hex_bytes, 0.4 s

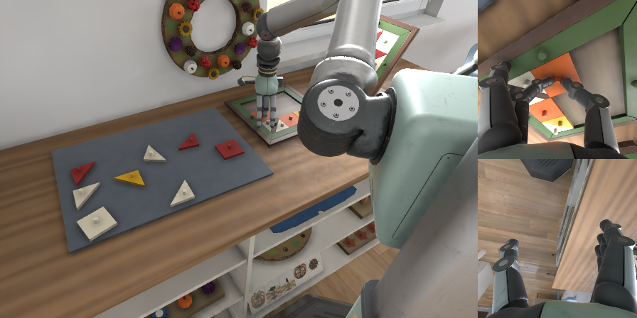R 620 399 702, 0 100 -1, -74 1 67, 126, tips 0 -75 145, 23 74 147, 0 74 147, -23 74 147. L 109 611 943, 2 100 0, -1 0 100, 13, tips 0 17 144, 23 -78 145, 0 -14 147, -23 -77 145. Base. Camera 646, 2 67 74, 100 -3 0

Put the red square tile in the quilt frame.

8008008008008008000008008008008008008008008008008008008007FF8007EC800800800D1780081180080071075F8007DD7F980070F76B800800800
